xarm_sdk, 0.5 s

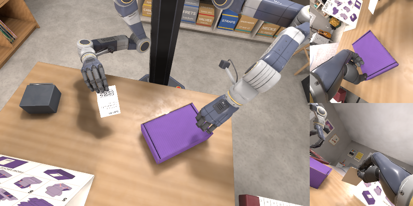R 413 -268 942, 81 35 -47, 43 18 88, 0, tips 15 41 123, 22 51 126, 4 53 124, -12 48 121, -28 49 110. L 527 111 913, -6 13 -99, -43 89 14, 31, tips 15 -24 124, 21 -70 126, 4 -70 126, -13 -70 121, -28 -72 109. Base. Camera 786 -120 1475, -50 6 -86, 3 100 5
right.set_servo_cartesian([413.2, -268.4, 942.2, 118.0, -0.2, 113.4])
right.set_gripper_position(0)
right.move_thumb(15.2, 41.5, 123.2)
right.move_index(21.7, 51.4, 125.6)
right.move_middle(4.0, 53.4, 124.5)
right.move_ring(-11.8, 48.3, 120.6)
right.move_little(-27.6, 49.3, 109.6)
left.set_servo_cartesian([527.5, 111.3, 912.6, 171.9, 0.1, -154.1])
left.set_gripper_position(276)
left.move_thumb(15.0, -23.9, 124.3)
left.move_index(21.5, -70.3, 125.7)
left.move_middle(4.3, -69.8, 125.7)
left.move_ring(-12.6, -70.3, 121.4)
left.move_little(-27.9, -72.3, 109.3)
base.move(0.0, 0.0, 0.0)

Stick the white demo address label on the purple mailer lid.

right.set_servo_cartesian([457.2, -152.8, 936.0, 117.8, -0.1, 117.3])
right.set_gripper_position(1)
right.move_thumb(16.6, 53.9, 118.6)
right.move_index(19.7, 40.4, 121.6)
right.move_middle(4.0, 49.4, 122.5)
right.move_ring(-11.7, 47.5, 120.0)
left.set_gripper_position(278)
left.move_thumb(15.0, -24.2, 124.6)
left.move_index(21.4, -70.4, 125.7)
left.move_middle(4.4, -69.9, 125.7)
left.move_ring(-12.6, -70.4, 121.4)
base.move(0.1, 0.0, 0.0)
